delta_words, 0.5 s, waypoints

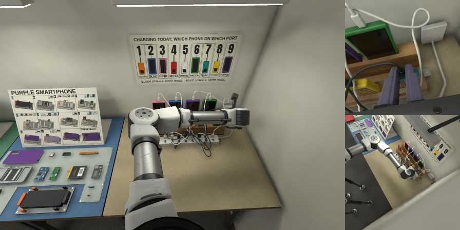R 247 579 607, -3 65 76, 100 -1 5, 11. Base. Head -3 44. Camera 725, 0 69 72, 100 0 0

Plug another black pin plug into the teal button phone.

R down 5 tipnear 1 open 11 B500500500
